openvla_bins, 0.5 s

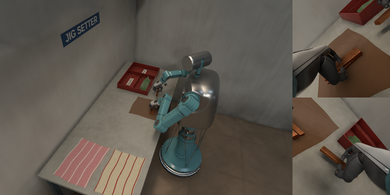R 123 -60 1981, 14 78 61, -96 -6 29, 5, tips 18 32 107, 19 59 108, 7 45 63. L 73 112 1827, -5 72 70, 96 22 -16, 6, tips 17 -32 106, 18 -61 107, 6 -45 62. Base. Camera 1292, 6 -75 -66

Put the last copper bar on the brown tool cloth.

128 128 128 128 128 128 0 128 128 128 128 128 128 128 128 128 128 128 128 128 128 128 49 127 134 128 126 121 128 128 129 135 128 128 128
